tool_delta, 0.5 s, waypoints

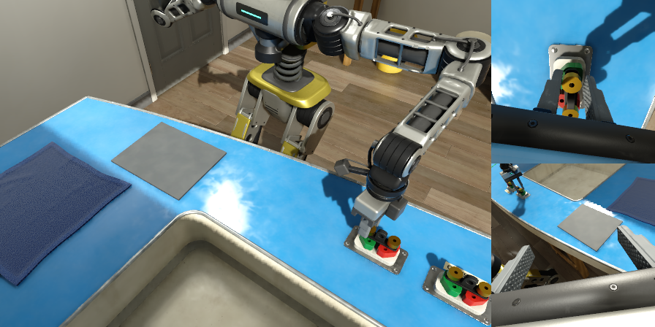R -266 365 1027, 22 44 -87, -97 -2 -25, 110. L 243 630 424, 0 100 0, 74 0 68, 28. Base. Camera 688, -2 72 70, 100 3 0

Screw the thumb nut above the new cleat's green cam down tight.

R500500500 L498496500500500400489 B500500500
